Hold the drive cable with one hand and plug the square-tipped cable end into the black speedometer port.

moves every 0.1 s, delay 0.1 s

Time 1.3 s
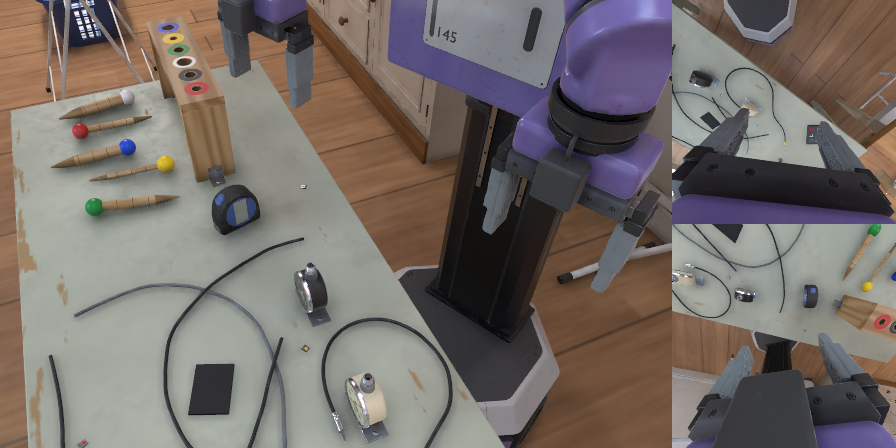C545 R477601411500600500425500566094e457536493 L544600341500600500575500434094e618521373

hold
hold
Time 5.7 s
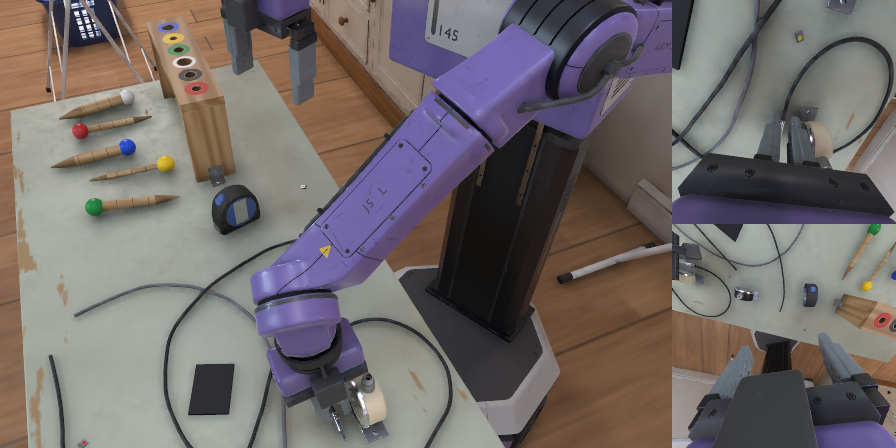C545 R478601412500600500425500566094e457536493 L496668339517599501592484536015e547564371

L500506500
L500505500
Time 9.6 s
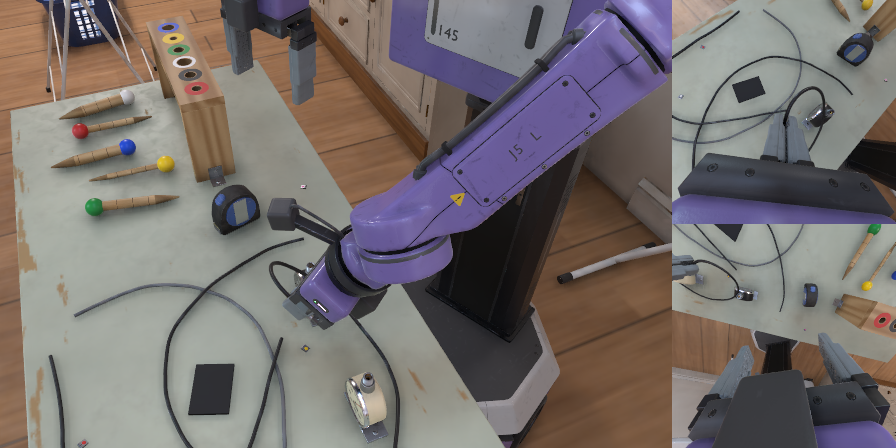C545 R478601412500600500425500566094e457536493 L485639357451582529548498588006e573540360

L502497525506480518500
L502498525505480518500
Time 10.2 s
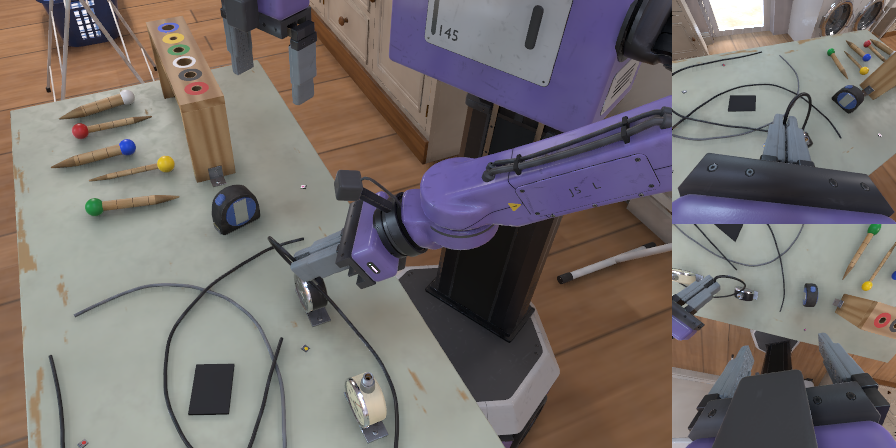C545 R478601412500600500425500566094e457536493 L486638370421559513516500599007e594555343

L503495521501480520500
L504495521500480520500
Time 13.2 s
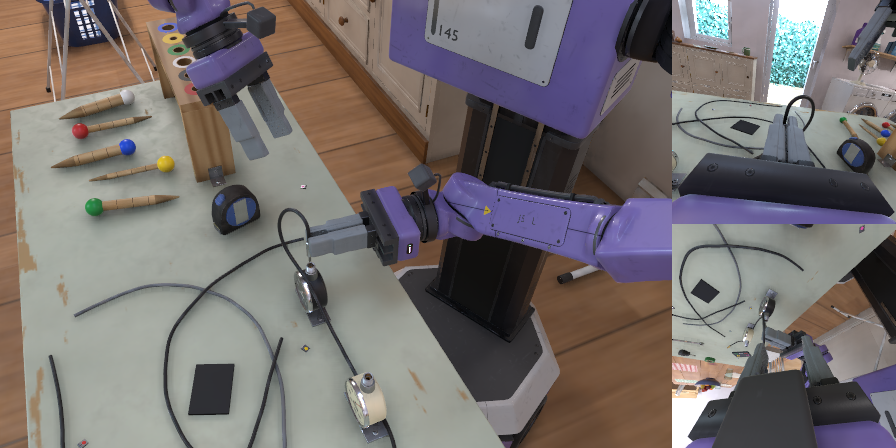C545 R476619403542585467549510587050e446555502 L488640381404503473473500596007e587595340

R493516489487538490500
R493516488487537492496 L500500500
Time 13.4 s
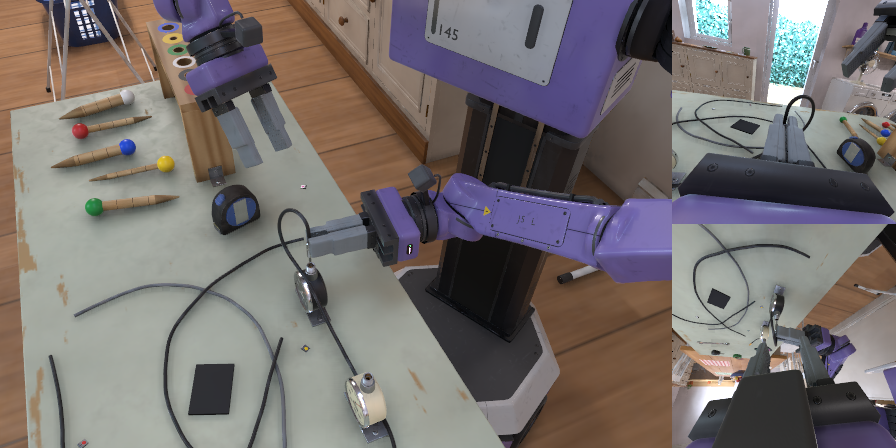C545 R475622401538579453567511573044e445559508 L488640381404503473473500596007e587595341

R494519486488532494500
R497521485490525495500
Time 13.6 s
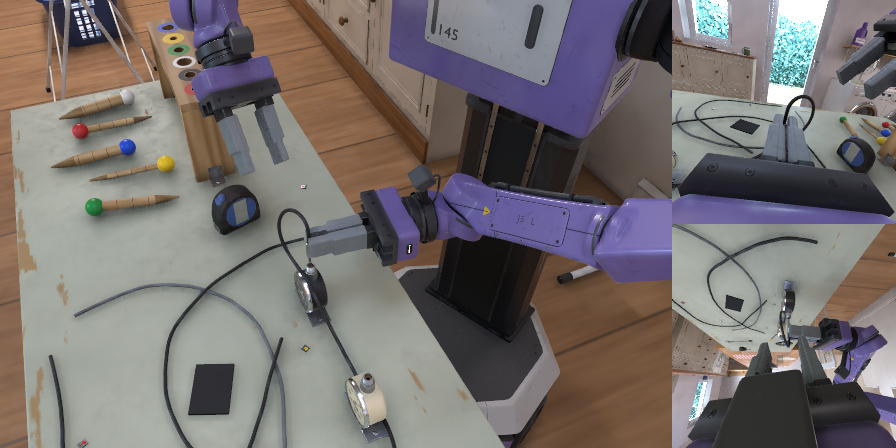C545 R474625399530573439582512555040e446563513 L488640381404503473473500596007e587595341

R500521486493516497500
R503518489496508498500
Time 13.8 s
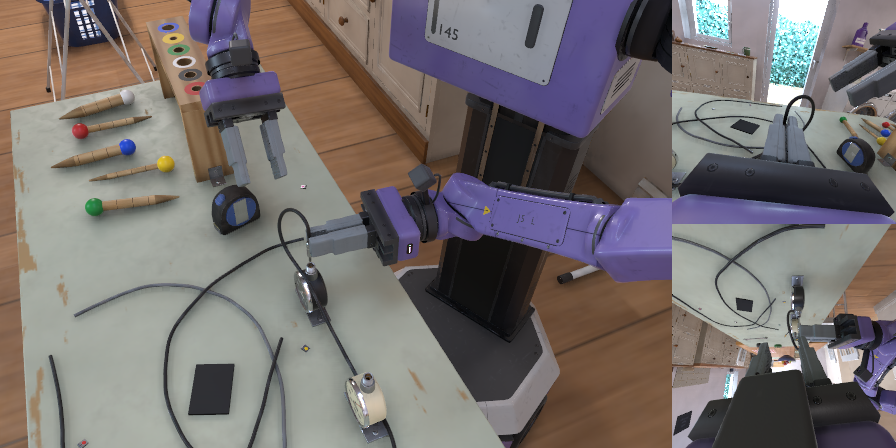C545 R473629397523569431590512542040e446563513 L488640381404503472472500596007e587595341

R502511493
R501506497
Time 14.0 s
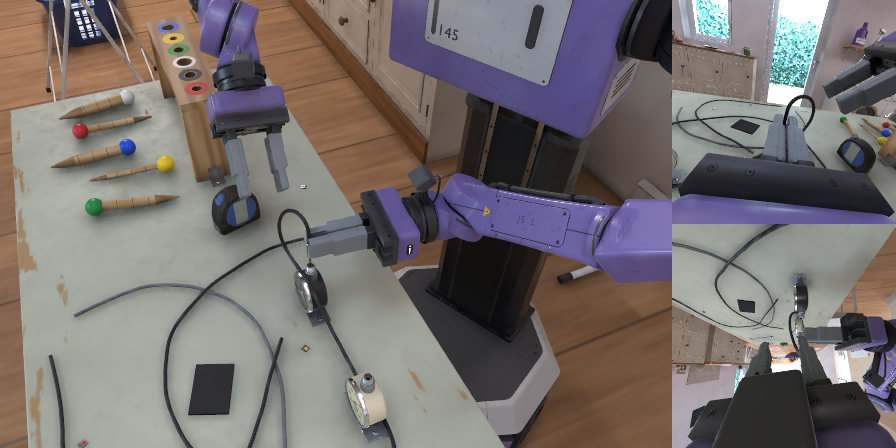C545 R474632395521567429592512538040e445562510 L488640381404503472472500596007e587595341

hold
R500500500
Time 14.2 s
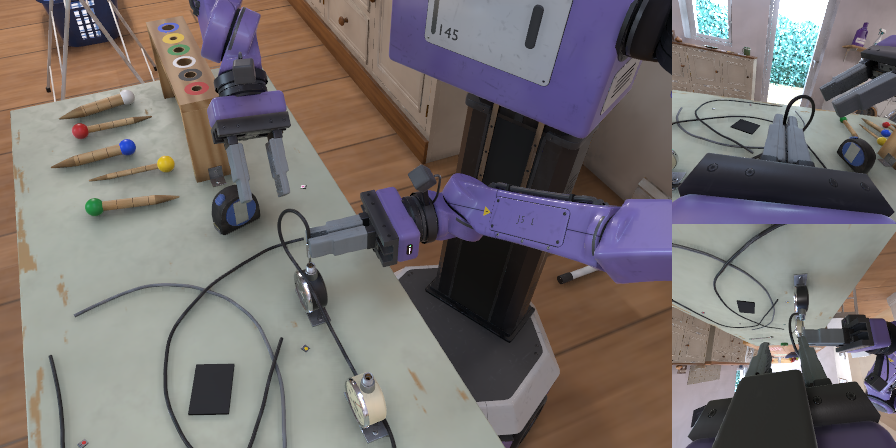C545 R474632394521567429592512538040e445561508 L488640381404503472472500596007e587595341

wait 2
R501501499500498500500
R502503499500495500497
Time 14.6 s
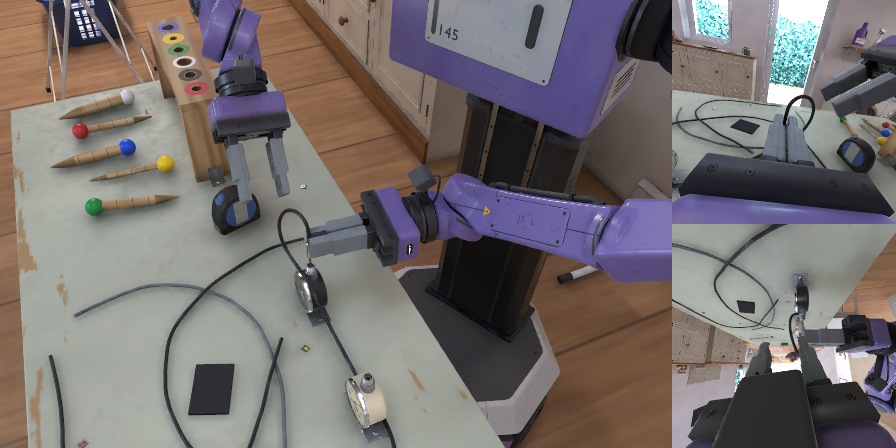C545 R474632394521567429592512538040e445561508 L488640381404503472472500596007e587595341

R504506497500489499500
R506508495500484499497
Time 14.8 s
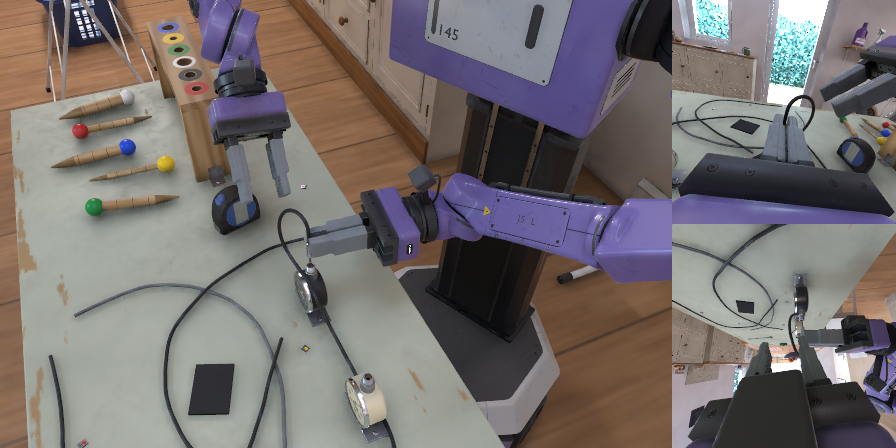C545 R474633394522567429591512540037e445562507 L488640381404503472472500596007e587595341

R508511493501481499500
R510512492500482499496
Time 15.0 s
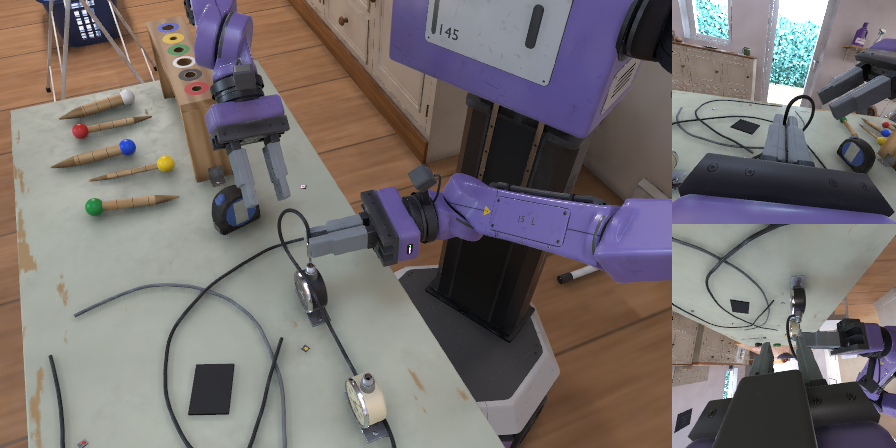C545 R475634393528567431587512547034e444564506 L488640381404503472472500596007e587595341

R511513490500486499500
R511514489499491499500
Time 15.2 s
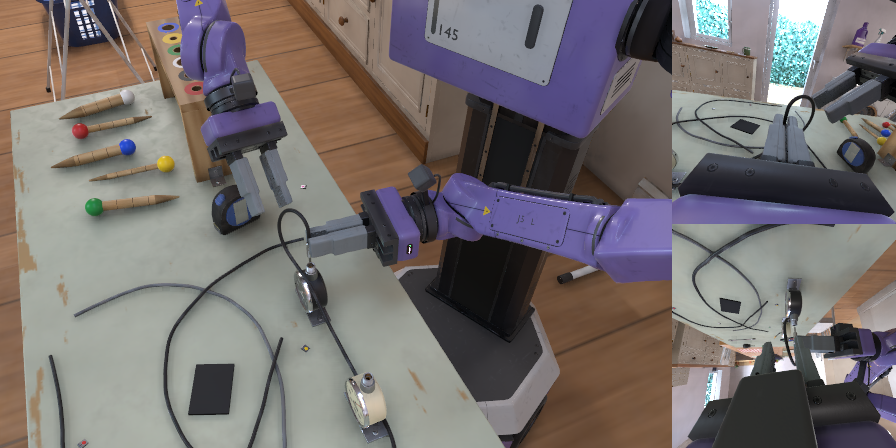C545 R477636392536568436582511557030e442567504 L488640381404503472472500596007e587595341

R508512490
R506509492
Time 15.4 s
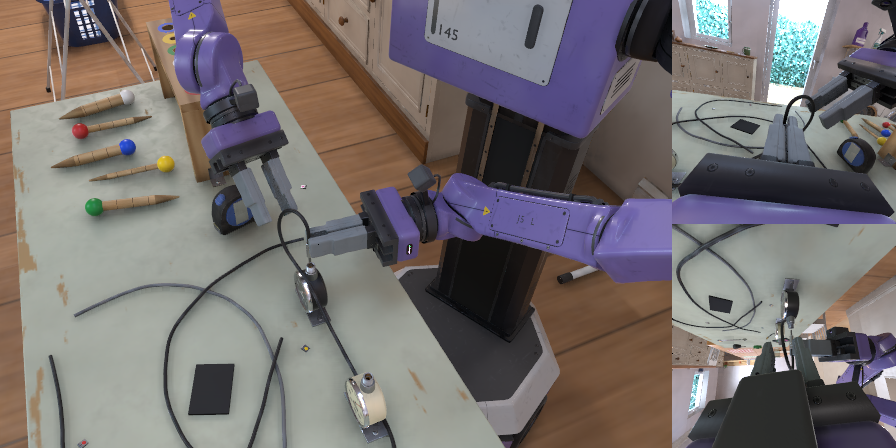C545 R479639390541567438578510562030e441570500 L488640381404503472472500596007e587595341

R503505495500500500500
R502502498500500500497
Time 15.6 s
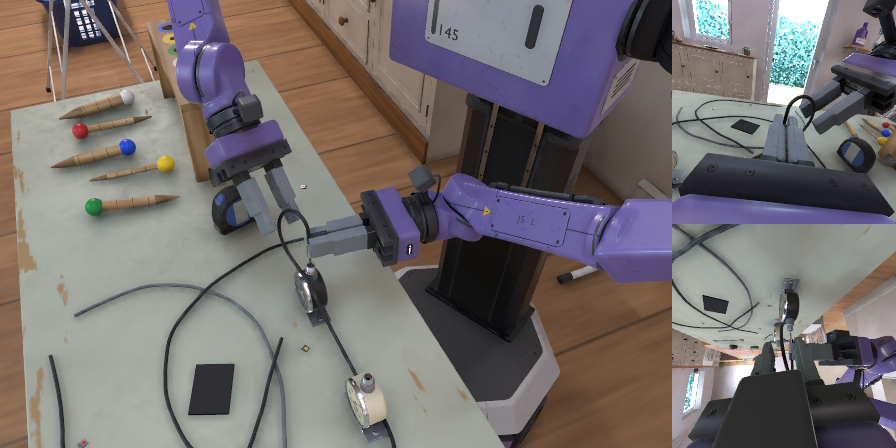C545 R480640388542567438577511563030e441570498 L488640381404503472472500596007e587595341

hold
R500500500500500500473
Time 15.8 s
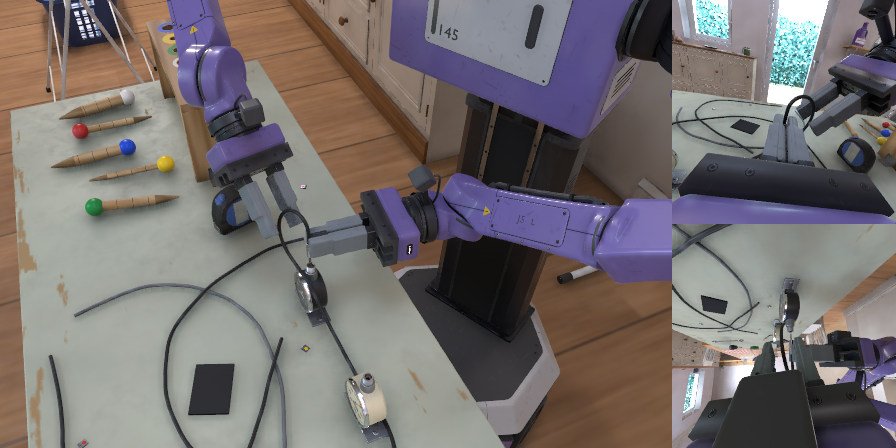C545 R480641388542567438577510563027e441570497 L488640381404503472472500596007e587595341

hold
hold
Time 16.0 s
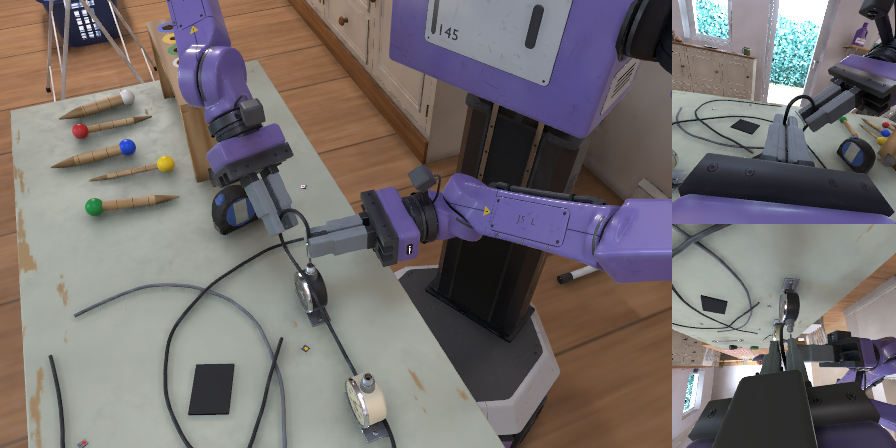C545 R480641388542567438577511563004e441570497 L488640381404503472472500596007e587595341

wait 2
L500501500
R500501500 L500503500
R500502500 L500505500
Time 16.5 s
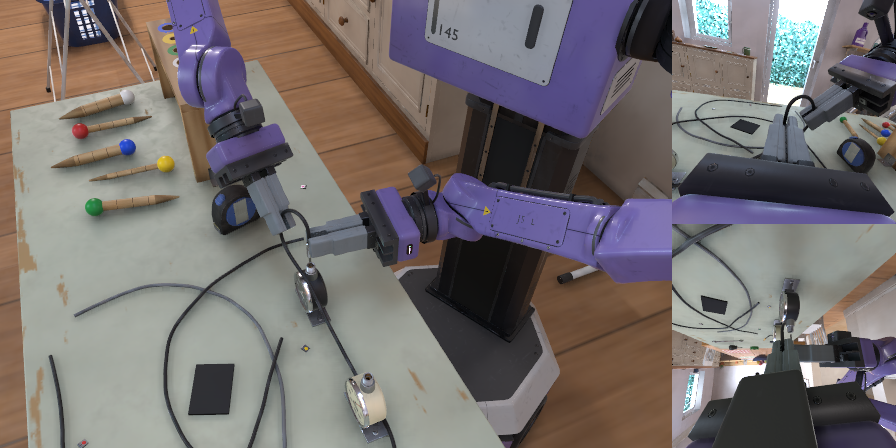C545 R480641388542567438577510563004e441570497 L488640381404503472472500596007e587595341

R500503500 L500505500
R500503500 L500505499
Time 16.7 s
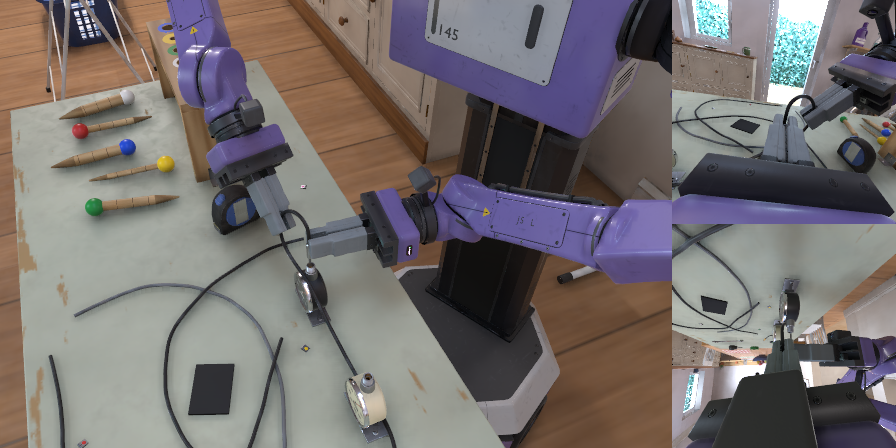C545 R480641388542567438577510563004e441571497 L488641381404503472472500596007e587596341

L501505499
R500502500 L501505500
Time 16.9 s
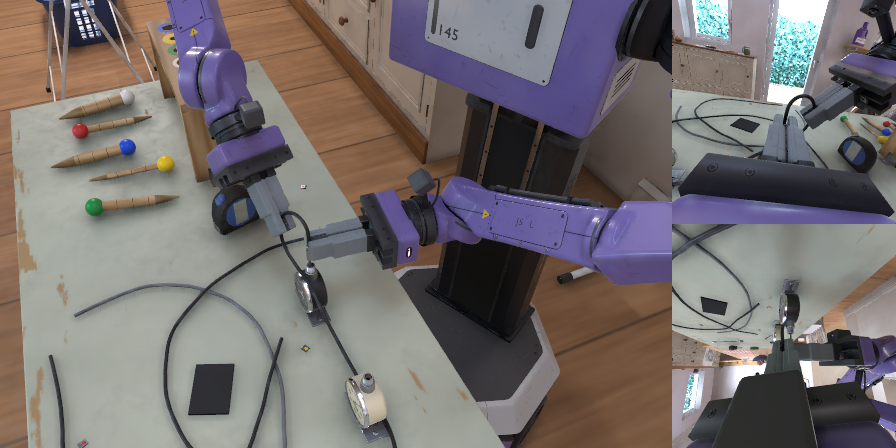C545 R480642388542567438577510563004e441571497 L488642381404503472472500596007e586596341

R500502500 L501505500
L500504500
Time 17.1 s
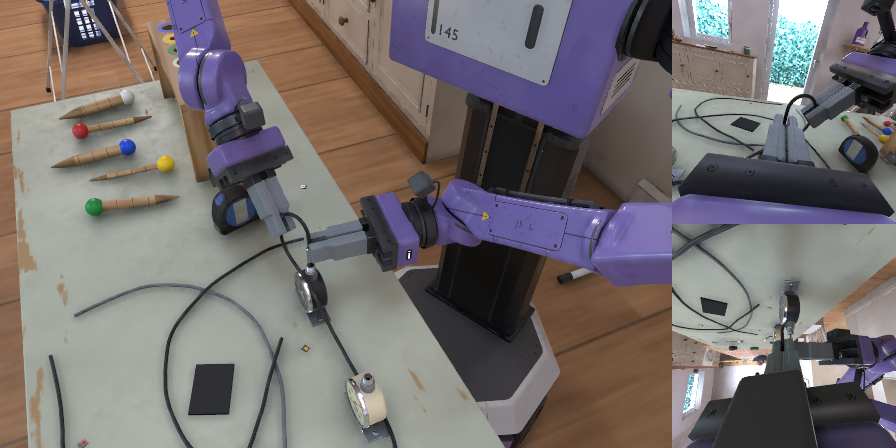C545 R480642388542567438577510563004e441571497 L488642381404503472472500596007e587597341

R500502500 L500504500
hold
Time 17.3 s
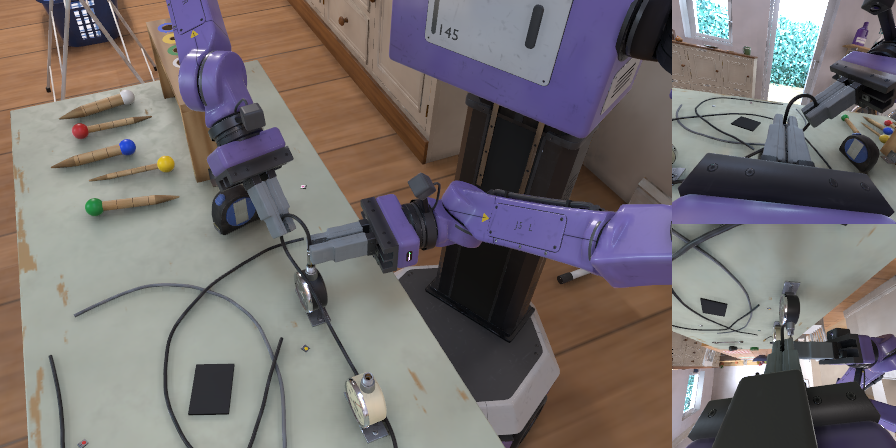C545 R480643388541567438577510563004e441571496 L488643381404503472472500596007e586597341

hold
hold
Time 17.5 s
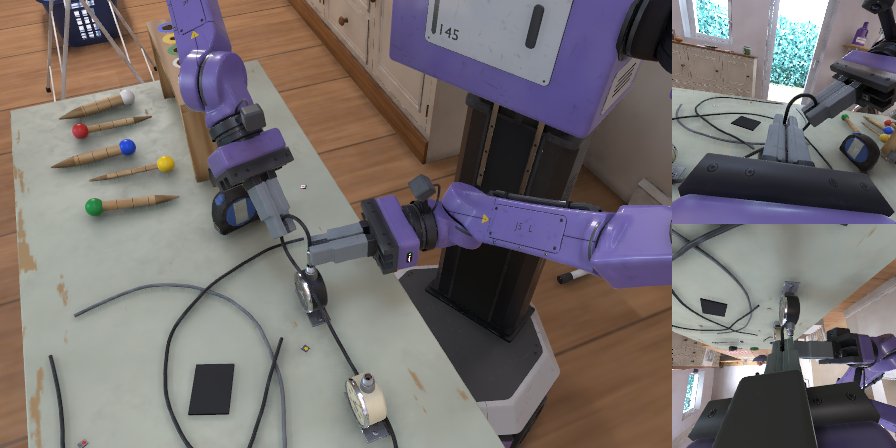C545 R480643388541567438577510563004e441571496 L488643381404503472472500596007e586597341

hold
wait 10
L500503500
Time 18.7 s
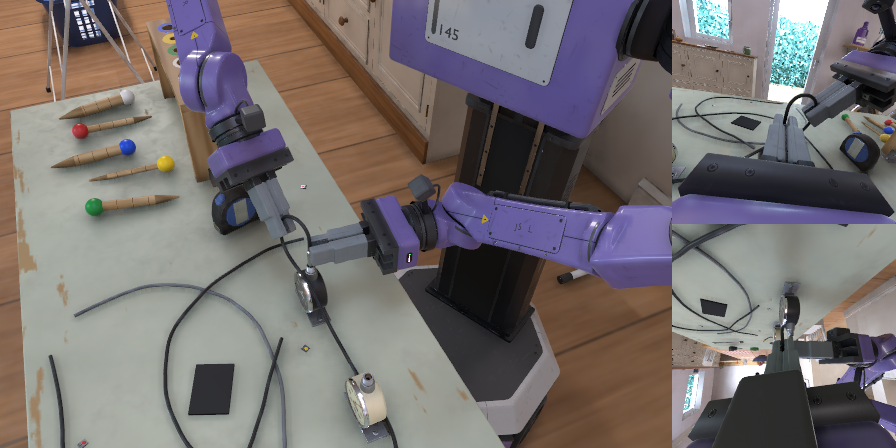C545 R480643388541567438577510563004e441571496 L488644381404503472472500596007e586597341

L500505500
L500507500
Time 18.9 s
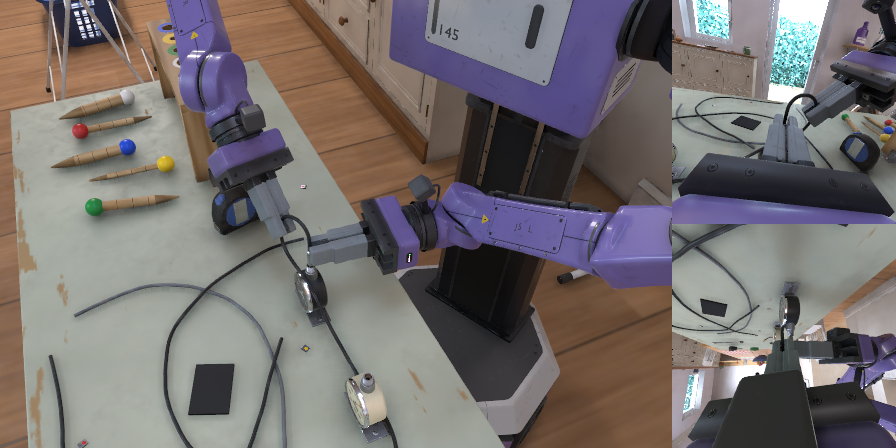C545 R480643388541567438577510563004e441571496 L488644381404503472472500596007e586597341

L500507500
L500508500
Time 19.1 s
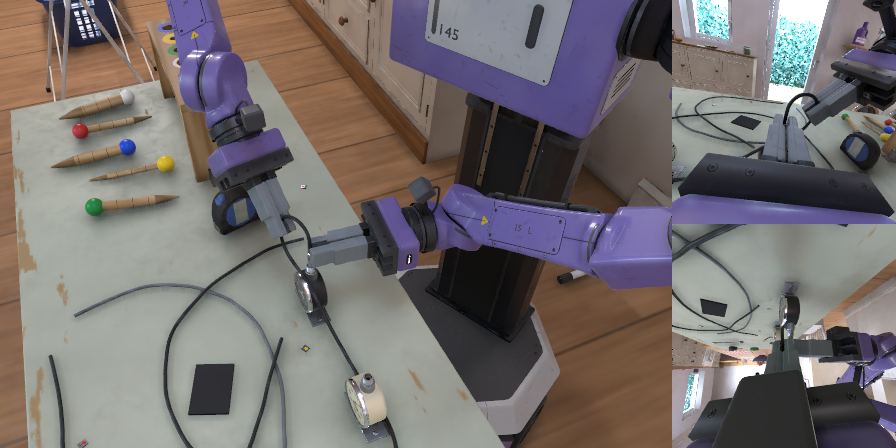C545 R480643388541567438577510563004e441571496 L488644381404502472472500596007e586598341

L500508500
L500508500501500498500
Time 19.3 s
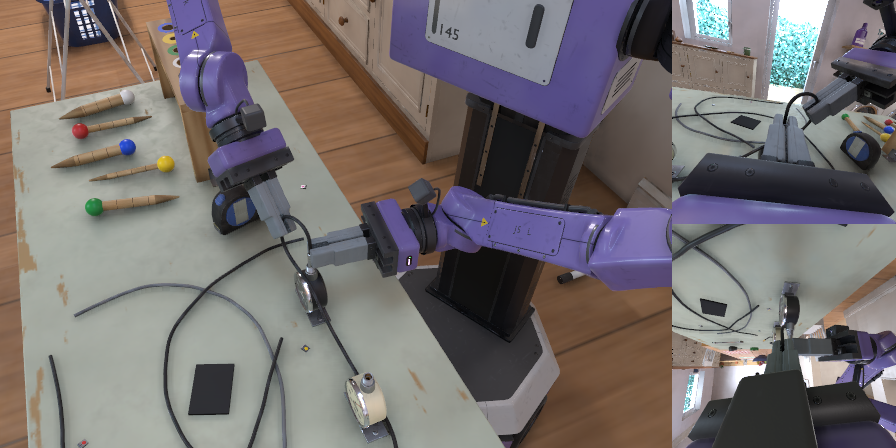C545 R480643388541567438577511563004e441571496 L488645381404502472472500596007e586598341

L500505500
hold
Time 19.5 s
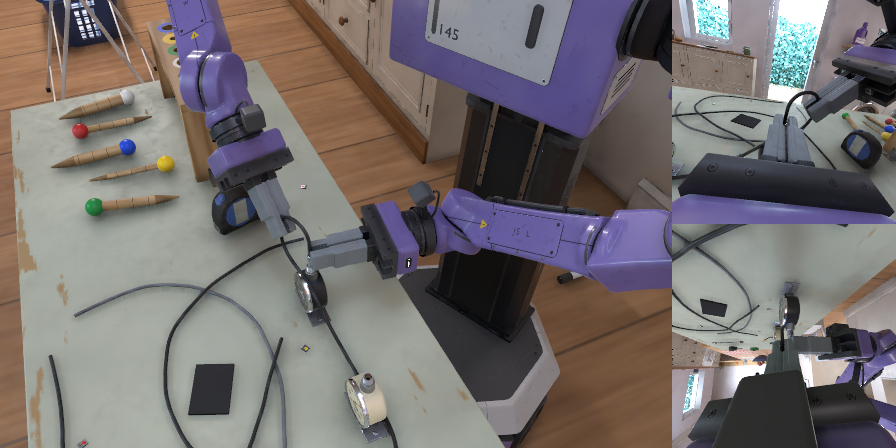C545 R480643388541567438577510563004e441571496 L488646381404502472472500596007e586599342

L500505500
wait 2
L500501500
L500499500
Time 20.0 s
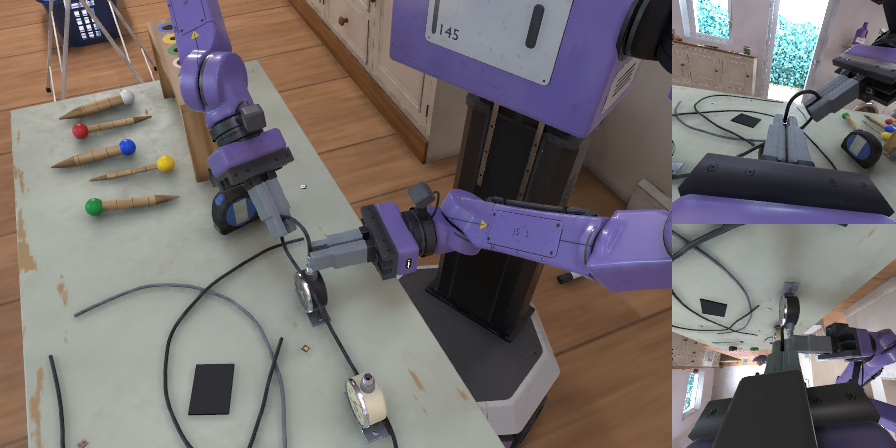C545 R480643388541567438577511563004e441571496 L488646381404502472472500596007e586599342

hold
hold
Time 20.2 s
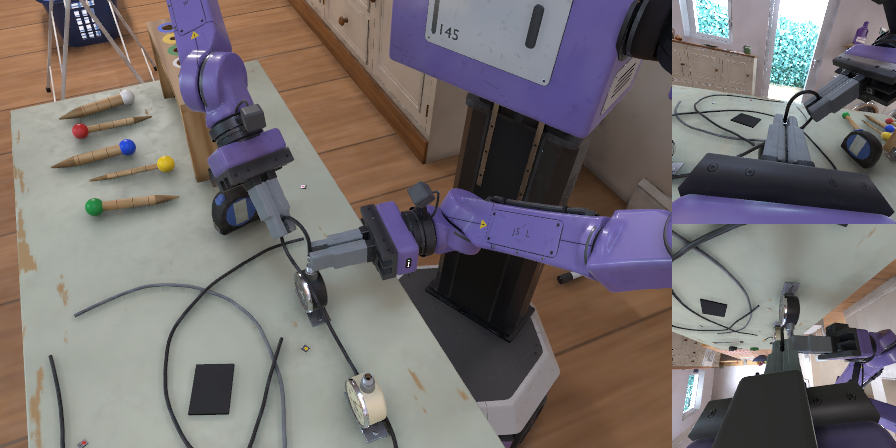C545 R480643388541567438577510563004e441571496 L488646381404503472472500596007e586599342

hold
hold
hold
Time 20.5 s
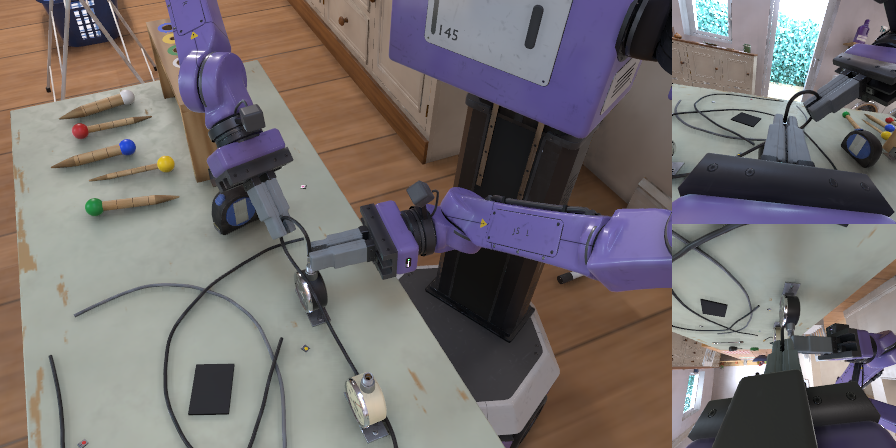C545 R480643388542567438577510563004e441571496 L488646381404504472472500596007e586598341

hold
R500500501500500500522 L500500500500500500515
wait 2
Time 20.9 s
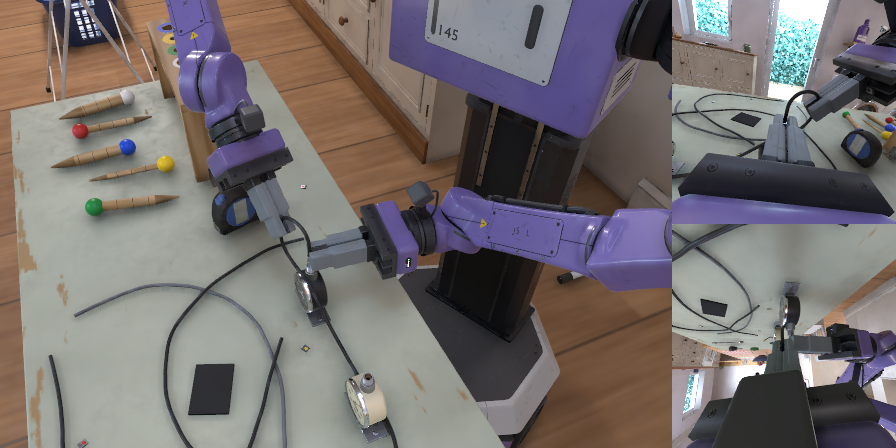C545 R480643388542567438577510563007e441571496 L488646381404504472472500596015e586598341

hold
hold
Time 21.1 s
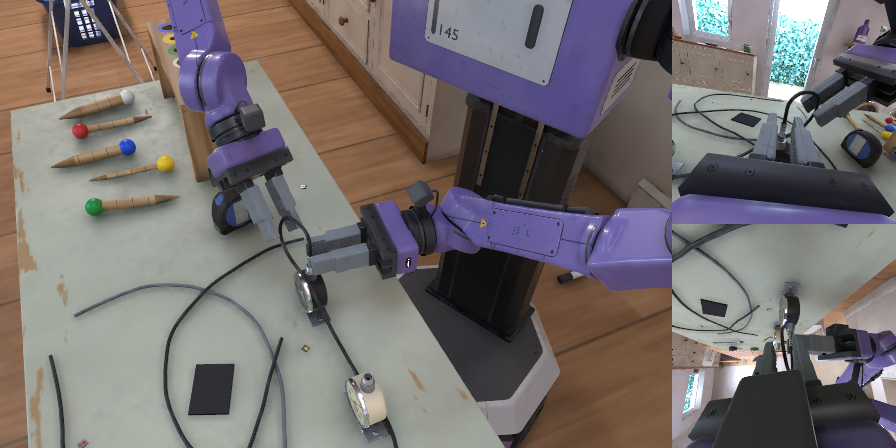C545 R480643388542567438577510563026e441571497 L488646381404504472472500596022e586598341

hold
R500499500 L501500500
R499496503 L504500501
R496493506 L509499503
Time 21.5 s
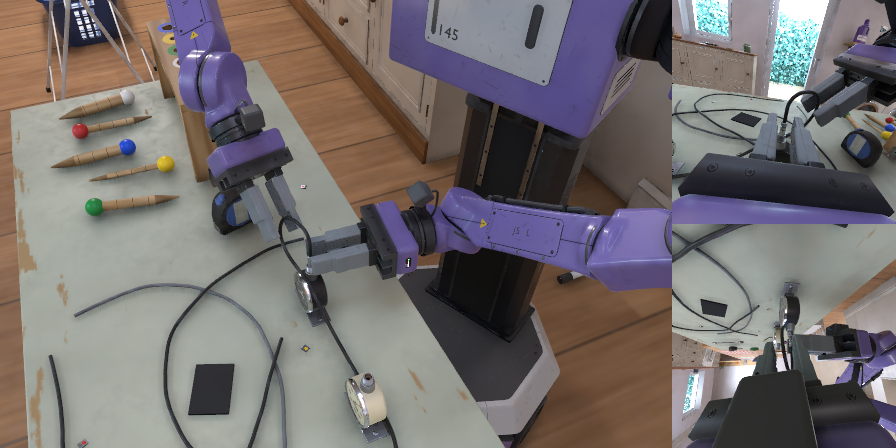C545 R480643388542567438577510563026e441571497 L488646381404504472472500596022e586598341

R493488511 L516497505
R490484515 L523494507
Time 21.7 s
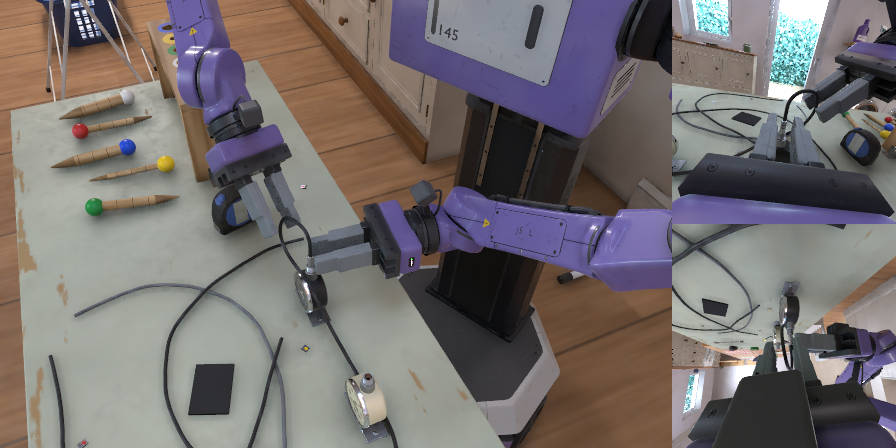C545 R479642389541567438577510563026e441571498 L490646381404504473473500596022e586598341

R488479519 L529489508
R487477521 L531483509
